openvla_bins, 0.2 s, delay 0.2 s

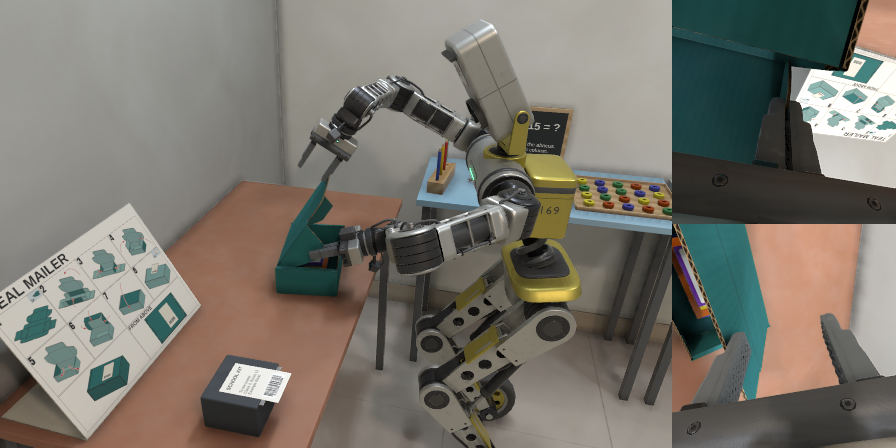R -57 -139 1380, -54 72 44, -84 -49 -23, 60. L -53 73 1334, -96 21 20, -8 47 -88, 2. Base. Camera 1565, 0 -88 -47

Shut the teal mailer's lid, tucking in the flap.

137 144 136 128 128 128 139 128 128 128 128 128 128 1 128 128 128
